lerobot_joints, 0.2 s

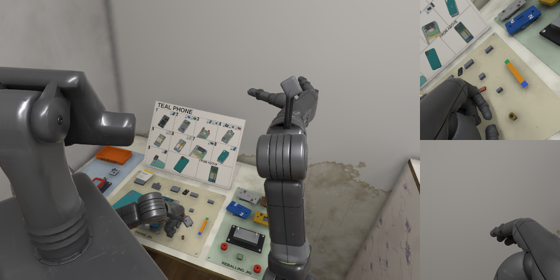R joints 61 -6 -19 124 15 -86 100, 458 31 591, 38 92 0, 92 -38 10, 96, tips 15 -12 123, 21 106 124, 4 106 125, -13 107 122, -28 104 102. L joints -7 26 -19 133 -7 -95 53, 328 241 36, -1 0 -100, -89 -45 1, 2, tips 18 -32 105, 19 -56 106, 6 -43 73, -10 -40 65, -22 -39 59. Torso joints 359. Base. Camera -33 -291 814, 57 62 -54, 75 -66 5
{"right_j1.pos": 60.6, "right_j2.pos": -5.7, "right_j3.pos": -19.5, "right_j4.pos": 123.6, "right_j5.pos": 14.6, "right_j6.pos": -85.8, "right_j7.pos": 99.6, "right_grip.pos": 100, "right_thumb_x.pos": 14.9, "right_thumb_y.pos": -12.1, "right_thumb_z.pos": 123.1, "right_index_x.pos": 21.1, "right_index_y.pos": 105.7, "right_index_z.pos": 124.2, "right_middle_x.pos": 3.9, "right_middle_y.pos": 106.3, "right_middle_z.pos": 125.3, "right_ring_x.pos": -12.5, "right_ring_y.pos": 106.7, "right_ring_z.pos": 121.6, "right_little_x.pos": -28.1, "right_little_y.pos": 104.4, "right_little_z.pos": 102.2, "left_j1.pos": -6.5, "left_j2.pos": 25.9, "left_j3.pos": -19.1, "left_j4.pos": 133.4, "left_j5.pos": -7.3, "left_j6.pos": -95.3, "left_j7.pos": 52.7, "left_grip.pos": 2, "left_thumb_x.pos": 17.8, "left_thumb_y.pos": -32.3, "left_thumb_z.pos": 104.8, "left_index_x.pos": 19.3, "left_index_y.pos": -55.7, "left_index_z.pos": 105.6, "left_middle_x.pos": 6.2, "left_middle_y.pos": -43.4, "left_middle_z.pos": 73.2, "left_ring_x.pos": -10.2, "left_ring_y.pos": -40.4, "left_ring_z.pos": 65.4, "left_little_x.pos": -21.5, "left_little_y.pos": -39.2, "left_little_z.pos": 58.8, "t1.pos": 358.7, "forward.pos": 0.0, "left.pos": 0.0, "turn_left.pos": 0.0}

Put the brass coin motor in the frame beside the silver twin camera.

{"right_j1.pos": 60.6, "right_j2.pos": -5.7, "right_j3.pos": -19.5, "right_j4.pos": 123.7, "right_j5.pos": 14.6, "right_j6.pos": -85.8, "right_j7.pos": 99.6, "right_grip.pos": 100, "right_thumb_x.pos": 14.9, "right_thumb_y.pos": -12.0, "right_thumb_z.pos": 123.1, "right_index_x.pos": 21.1, "right_index_y.pos": 105.6, "right_index_z.pos": 124.2, "right_middle_x.pos": 3.9, "right_middle_y.pos": 106.3, "right_middle_z.pos": 125.3, "right_ring_x.pos": -12.6, "right_ring_y.pos": 106.7, "right_ring_z.pos": 121.6, "right_little_x.pos": -28.1, "right_little_y.pos": 104.3, "right_little_z.pos": 102.2, "left_j1.pos": -4.5, "left_j2.pos": 23.3, "left_j3.pos": -23.1, "left_j4.pos": 130.4, "left_j5.pos": -12.1, "left_j6.pos": -93.5, "left_j7.pos": 53.7, "left_grip.pos": 0, "left_thumb_x.pos": 18.8, "left_thumb_y.pos": -41.3, "left_thumb_z.pos": 101.8, "left_index_x.pos": 20.3, "left_index_y.pos": -50.7, "left_index_z.pos": 103.6, "left_middle_x.pos": 6.2, "left_middle_y.pos": -43.4, "left_middle_z.pos": 71.2, "left_ring_x.pos": -10.2, "left_ring_y.pos": -40.4, "left_ring_z.pos": 63.4, "left_little_x.pos": -21.5, "left_little_y.pos": -39.2, "left_little_z.pos": 57.8, "t1.pos": 358.7, "forward.pos": 0.0, "left.pos": 0.1, "turn_left.pos": 0.0}
